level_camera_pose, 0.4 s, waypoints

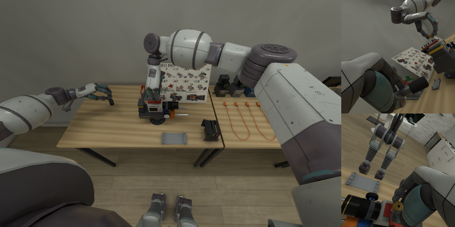R -78 475 473, 1 100 8, -25 8 -96, 18, tips 21 37 153, 34 76 155, 8 76 154. L -430 562 556, 55 77 33, -67 64 -38, 14, tips 22 -39 153, 34 -73 155, 9 -74 154. Base. Head 8 54. Camera 718, 0 81 59, 100 0 0
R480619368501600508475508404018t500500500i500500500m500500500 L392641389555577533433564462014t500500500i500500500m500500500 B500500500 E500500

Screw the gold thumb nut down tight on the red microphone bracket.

R481623369502600508475508404003t501511497i499493498m500495498 L393641389555577533433564462001t501481494i499508497m499509496
